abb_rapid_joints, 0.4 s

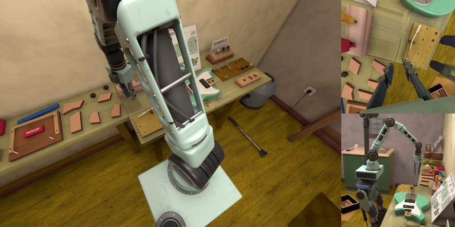R joints -18 22 -12 110 6 48 62, 475 62 153, 0 0 -100, -86 -51 0, 31. Torso joints 418. Base. Camera -19 101 670, 48 -27 -83, -49 -87 0
MoveAbsJ [-17.9,22.4,-11.8,110.1,5.7,48.0,62.4], vmax, fine, tool0;
g_MoveTo 30.5;
Set_torso [418.3];
Set_base [0.0,0.0,0.0];

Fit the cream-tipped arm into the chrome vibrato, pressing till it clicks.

MoveAbsJ [-21.9,25.7,-14.4,121.8,11.3,33.8,80.9], vmax, fine, tool0;
g_MoveTo 26.3;
